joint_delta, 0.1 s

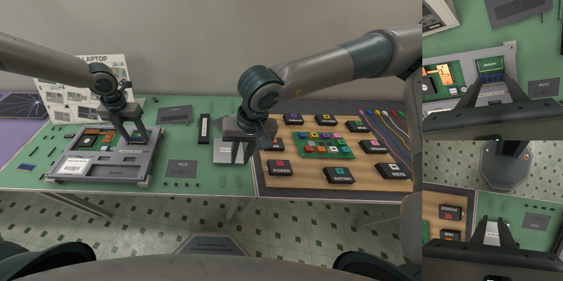R joints 104 28 -99 136 -83 80 106, 398 -83 128, 0 1 -100, 0 100 1, 30. L joints -52 136 31 118 103 -53 55, 519 319 72, -1 0 -100, -1 -100 0, 66. Torso joints 623. Base. Camera 131 3 559, 62 2 -78, 3 -100 0

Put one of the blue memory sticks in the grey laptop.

R507527499486509509459500 L497501500498497503501488 B500500500
